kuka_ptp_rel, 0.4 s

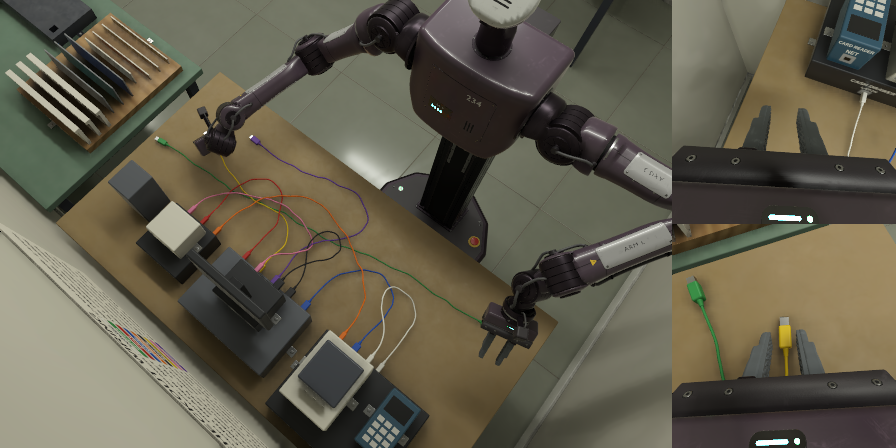R joints 8 43 -1 70 -33 -85 -51, 426 -619 38, -16 -63 -76, -97 25 0, 27. L joints 16 99 -33 129 -41 -32 -51, 471 390 221, 63 16 -76, 25 -97 1, 29. Torso joints 847. Base. Camera 807 233 1475, -27 -24 -93, -64 77 -1

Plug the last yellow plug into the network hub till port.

R: PTP_REL {A1 1.45, A2 0.63, A3 -3.84, A4 -4.19, A5 2.29, A6 3.31, A7 0.30}
L: PTP_REL {A1 0.01, A2 0.03, A3 0.00, A4 0.05, A5 -0.01, A6 -0.02, A7 0.04}
